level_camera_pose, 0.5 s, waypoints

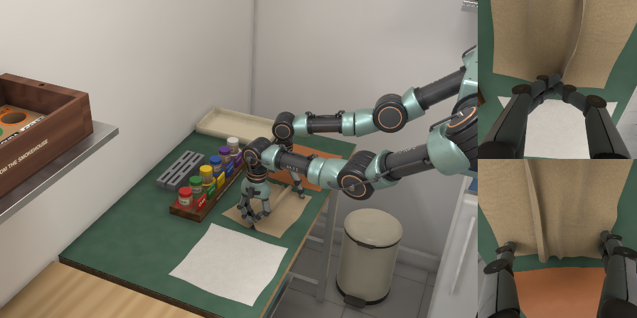R 158 1090 1531, 1 100 0, -88 1 47, 126, tips 0 -75 146, 12 73 147, -12 73 146. L 67 1074 1352, -1 100 0, 90 1 -44, 0, tips 0 3 142, 12 -3 147, -12 -9 143. Base. Camera 1106, 1 54 84, 100 -2 0
R540772633501600500412501547126t500500500i500500500m500500500 L517769588499600500590501456000t500500500i500500500m500500500 B500500500

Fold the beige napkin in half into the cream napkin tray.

R537773634501600500412501547126i500501500m500501500 Lt500487492i500517491m500505497
